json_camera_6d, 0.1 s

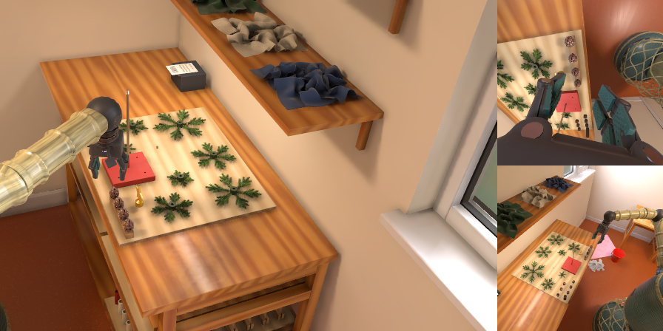R -383 10 1621, -13 59 80, -99 -8 -10, 60. Camera 2084, 12 -79 -61
{"arm": {"position": [-0.383, 0.010, 1.621], "rotation": [-0.006, 0.805, -0.593, -0.992, -0.081, -0.099], "gripper": 0.060}}

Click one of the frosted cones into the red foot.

{"arm": {"position": [-0.372, 0.008, 1.652], "rotation": [0.228, 0.840, -0.493, -0.950, 0.082, -0.300], "gripper": 0.060}}
